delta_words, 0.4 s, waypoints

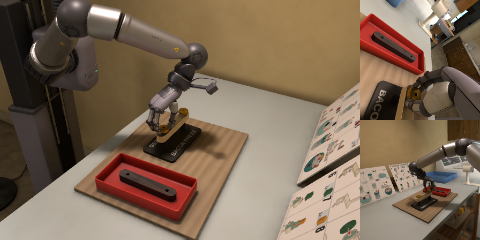R -31 466 681, -1 100 0, -83 -1 -56, 22, tips 13 21 105, 20 56 105, 5 56 105, -8 36 47. Base. Camera 559, 1 54 84, 100 -3 0

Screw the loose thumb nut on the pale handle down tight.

R right 1 up 1 near 1 cw 18 tipright 1 close 15t500513497i499495499m500494498r500500500 B500500500
